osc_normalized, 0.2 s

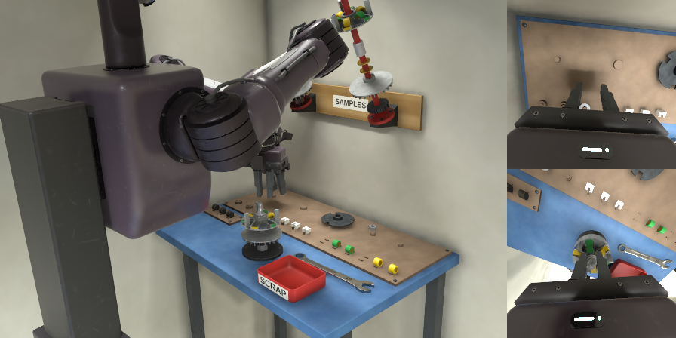R 457 70 1008, 0 0 -100, 39 -92 0, 18. L 663 213 923, 21 -3 -98, -12 -99 0, 34. Base. Camera -411 -786 1472, 66 68 -31, 70 -71 -5

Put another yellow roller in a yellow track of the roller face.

[0.056, -0.200, 0.111, 0.000, -0.004, -0.099, 0.46, -0.002, 0.001, 0.001, 0.000, 0.000, 0.000, 0.38, 0.000, 0.000, 0.000]
